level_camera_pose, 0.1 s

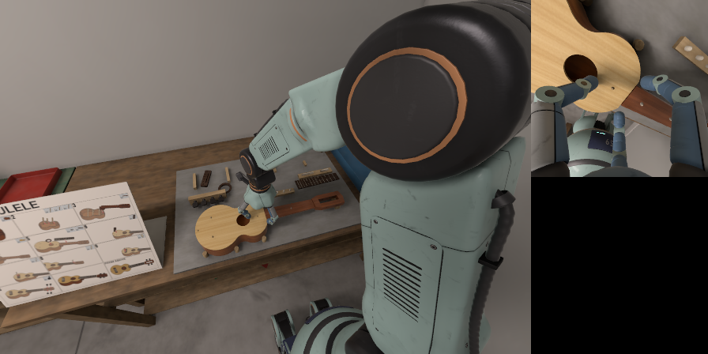R -17 578 326, -1 100 0, 96 1 28, 65, tips 0 -40 147, 35 20 147, -35 20 146. Base. Camera 667, 0 77 64, 100 0 0
R496644331499600500596501528065t500500500i500500500m500500500 B500500500

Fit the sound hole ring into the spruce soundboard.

R492641335499600500595501531065
